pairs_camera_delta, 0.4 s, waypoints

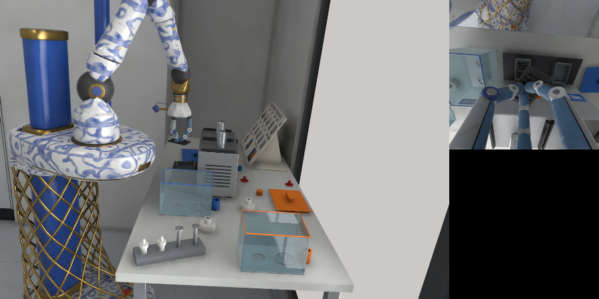R -184 -44 1390, -8 94 32, 40 -26 88, 3, tips 0 -9 145, 9 5 145, -8 4 145. Base. Camera 1349, 9 -94 -32

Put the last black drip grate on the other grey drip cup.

position x=-42 y=+58 z=+138 rotation rx=+2.3 ry=-21.1 rz=-6.9 grip=-3 thumb thumb_x=+0 thumb_y=+7 thumb_z=-4 index index_x=-11 index_y=-5 index_z=-6 middle middle_x=+10 middle_y=-5 middle_z=-6 | base forward=+0 left=+0 turn_left=+0.0
